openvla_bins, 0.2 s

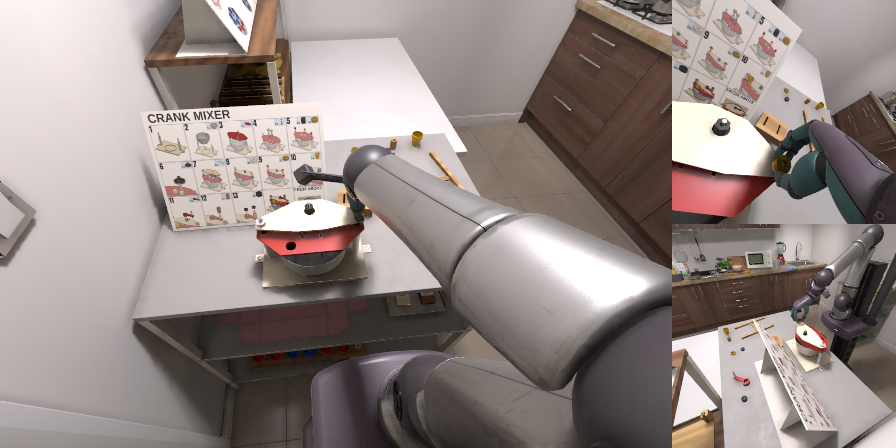R 45 -29 631, -1 62 78, 12 -78 62, 17, tips 10 30 124, 25 60 125, 5 64 125, -10 43 56, -22 41 51. Base. Camera 634, 0 -62 -78

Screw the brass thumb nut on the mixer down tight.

128 128 128 128 133 134 5 129 128 128 128 128 128 128 128 128 128 128 128 128 128 128 128 128 128
